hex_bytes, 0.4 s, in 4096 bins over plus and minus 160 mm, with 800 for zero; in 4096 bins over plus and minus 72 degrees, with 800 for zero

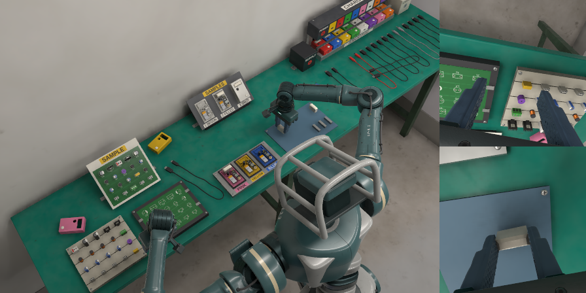R 207 1431 1133, 0 100 0, -66 0 75, 35. L -255 1341 592, -24 97 9, -79 -14 -60, 60. Base. Camera 1474, -3 81 59, 100 3 0

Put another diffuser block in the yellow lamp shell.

A2B80260A7FC8015FBB44800800800800800800738800800800
